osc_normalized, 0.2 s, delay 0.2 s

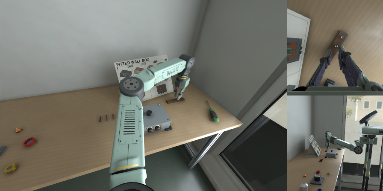R 725 -408 57, 5 -5 -100, -86 -51 -2, 20. Base. Head -16 37. Camera 240 -24 491, 77 -21 -61, -27 -96 0

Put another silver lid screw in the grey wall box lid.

[-0.002, 0.001, -0.029, 0.003, 0.005, -0.003, 0.67, 0.000, 0.000, 0.000, 0.000, 0.000]
